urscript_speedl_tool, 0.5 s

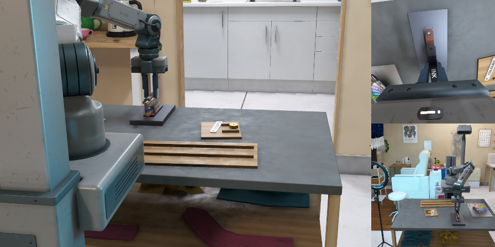R -123 418 1656, 1 100 -1, 98 -1 -20, 19. Base. Camera 508, -1 30 95, 100 2 0

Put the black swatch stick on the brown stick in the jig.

speedl(in_tool([0.014, -0.012, 0.002, 0.00, 0.00, 0.00]), a=5)
rq_move(232)
set_base([0.000, 0.000, 0.000])
